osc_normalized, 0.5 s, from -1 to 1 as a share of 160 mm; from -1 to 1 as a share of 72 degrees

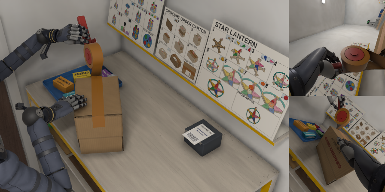R 393 78 984, 32 18 -93, 82 44 37, 30, tips 55 104 74, 27 144 97, 5 153 102, -18 145 97, -40 123 85. L 597 340 1152, 84 -46 -28, 9 64 -77, 17, tips 13 -27 124, 21 -58 126, 3 -60 126, -13 -60 120, -30 -62 111. Base. Camera 123 -1054 1993, 38 68 -62, 88 -48 0

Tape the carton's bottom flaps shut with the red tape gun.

[0.000, 0.000, 0.000, 0.000, 0.000, 0.000, 0.44, 0.000, 0.000, 0.000, -0.001, 0.001, -0.008, 0.000, 0.000, 0.000, 0.000, 0.000, 0.000, 0.000, 0.000, 0.000, 0.002, 0.008, -0.058, 0.023, -0.006, -0.002, 0.95, -0.001, 0.006, 0.003, 0.000, 0.016, -0.009, 0.001, -0.006, -0.003, 0.000, -0.008, 0.004, 0.017, 0.004, -0.001, 0.000, 0.000, 0.000]
